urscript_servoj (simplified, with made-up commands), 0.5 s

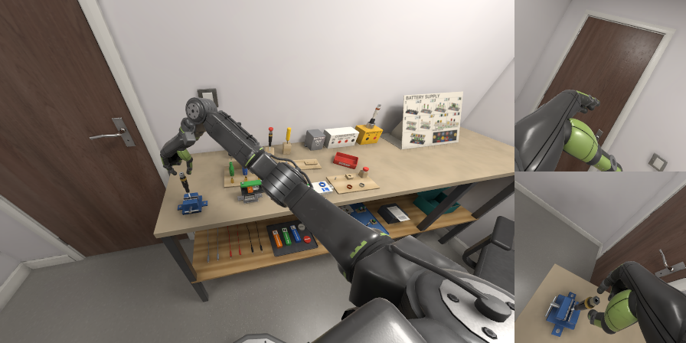R joints 75 3 -38 55 64 -87 -33, 609 12 1027, 2 -1 -100, 34 94 0, 17, tips 15 24 124, 15 70 126, 6 43 71, -10 40 64, -21 39 57. L joints 41 72 10 142 48 -69 113, 413 274 1334, 78 -61 -16, -62 -68 -40, 96, tips 15 12 123, 21 -106 124, 4 -106 125, -13 -107 122, -28 -104 102. Torso joints 409. Base. Head -25 39. Camera 101 -33 1389, 70 -32 -63, -42 -91 0
right: servoj([1.3029, 0.0508, -0.6567, 0.9685, 1.1107, -1.5151, -0.5838])
right: rq_move(209)
right: set_thumb([0.015, 0.024, 0.124])
right: set_index([0.015, 0.070, 0.126])
right: set_middle([0.006, 0.043, 0.071])
right: set_ring([-0.010, 0.040, 0.064])
right: set_little([-0.021, 0.039, 0.057])
left: servoj([0.7181, 1.2516, 0.1809, 2.4751, 0.8464, -1.2057, 1.9657])
left: rq_move(0)
left: set_thumb([0.015, 0.012, 0.123])
left: set_index([0.021, -0.106, 0.124])
left: set_middle([0.004, -0.106, 0.125])
left: set_ring([-0.013, -0.107, 0.122])
left: set_little([-0.028, -0.104, 0.102])
set_torso([0.409])
set_base([0.000, 0.000, 0.0000])
set_head([-0.4290, 0.6821])

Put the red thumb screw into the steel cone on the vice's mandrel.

right: servoj([1.1286, 0.3526, -0.6144, 1.5328, 0.9881, -1.5210, -0.3787])
right: rq_move(200)
right: set_thumb([0.015, 0.022, 0.124])
right: set_index([0.015, 0.071, 0.126])
right: set_middle([0.006, 0.044, 0.074])
right: set_ring([-0.010, 0.040, 0.066])
right: set_little([-0.021, 0.039, 0.060])
left: servoj([0.7150, 1.2506, 0.1842, 2.4746, 0.8468, -1.2053, 1.9641])
